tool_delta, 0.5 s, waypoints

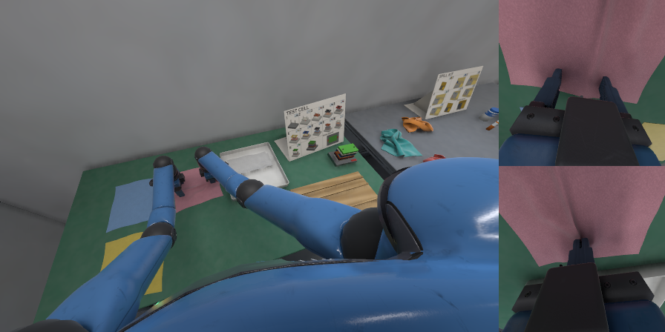R -204 794 470, 0 100 1, -30 -1 96, 2. L -368 799 421, 0 100 0, 29 0 -96, 67. Base. Head -17 54. Camera 1613, 0 81 58, 100 0 0

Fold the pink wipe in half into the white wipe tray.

R500500500500500500498 L500500502500500500496 B500500500 E500500
